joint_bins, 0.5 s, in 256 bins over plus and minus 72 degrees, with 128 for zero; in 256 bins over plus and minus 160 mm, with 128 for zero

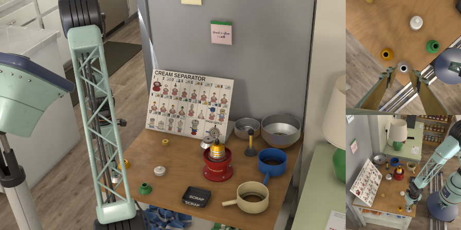R joints -9 35 121 -1 24 89, 662 97 808, 0 -1 -100, -98 -19 0, 46. Torso joints 24. Base. Camera -824 -172 1992, 84 0 -54, -6 -100 -8

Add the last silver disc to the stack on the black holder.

128 128 128 128 128 128 66 128 128 128 128
